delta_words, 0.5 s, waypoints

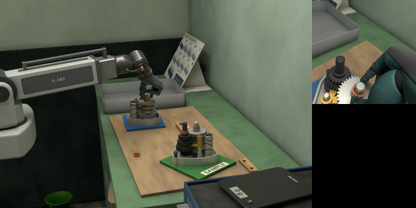R -60 552 1813, -27 92 28, 80 6 59, 10, tips 16 26 122, 15 68 123, 7 34 80, -9 30 73, -18 31 64. Base. Camera 695, -1 31 95, 100 4 0

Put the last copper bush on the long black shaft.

R up 27 open 1t499501500i499500500m499502505r500501504l501500506 B501499500
